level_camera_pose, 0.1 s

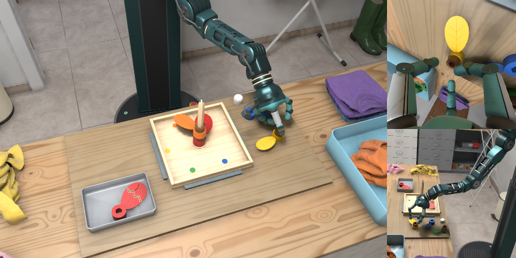R 293 885 724, 42 89 -18, -6 23 97, 44, tips 0 -38 152, 12 7 136, -34 20 152. Camera 966, 2 78 62, 100 -3 0
R573721431542589482494523597044t500500500i500500500m500500500

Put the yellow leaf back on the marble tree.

R573722431543589482493523597044m500499500
